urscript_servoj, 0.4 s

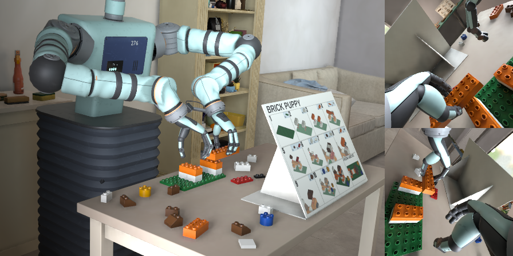R joints 69 57 -69 111 73 -58 45, 502 -94 103, 1 -1 -100, 70 72 0, 43, tips 13 11 104, 17 67 105, 3 67 105. L joints 90 44 -97 114 64 -85 129, 487 70 83, 0 1 -100, -100 1 0, 25, tips 13 -18 104, 18 -56 105, 4 -56 105. Torso joints 216. Base. Camera 1331 -1106 467, -62 75 -22, 76 65 5
servoj([1.2057, 0.9896, -1.2086, 1.9299, 1.2696, -1.0050, 0.7871]) # right
rq_move(119) # right
set_thumb([0.013, 0.011, 0.104]) # right
set_index([0.017, 0.067, 0.105]) # right
set_middle([0.003, 0.067, 0.105]) # right
servoj([1.5745, 0.7757, -1.6873, 1.9936, 1.1188, -1.4920, 2.2562]) # left
rq_move(175) # left
set_thumb([0.013, -0.018, 0.104]) # left
set_index([0.018, -0.056, 0.105]) # left
set_middle([0.004, -0.056, 0.105]) # left
set_torso([0.216])
set_base([0.000, 0.000, 0.0000])

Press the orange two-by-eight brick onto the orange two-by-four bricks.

servoj([1.2060, 0.9907, -1.2080, 1.9325, 1.2684, -1.0056, 0.7870]) # right
rq_move(117) # right
set_thumb([0.012, 0.011, 0.104]) # right
set_index([0.017, 0.067, 0.106]) # right
set_middle([0.003, 0.066, 0.105]) # right
servoj([1.6032, 0.5768, -1.6809, 1.9656, 1.2004, -1.6458, 2.4377]) # left
rq_move(222) # left
set_thumb([0.016, -0.048, 0.094]) # left
set_index([0.017, -0.038, 0.099]) # left
set_middle([0.004, -0.045, 0.101]) # left
set_base([0.000, 0.000, -0.0001])
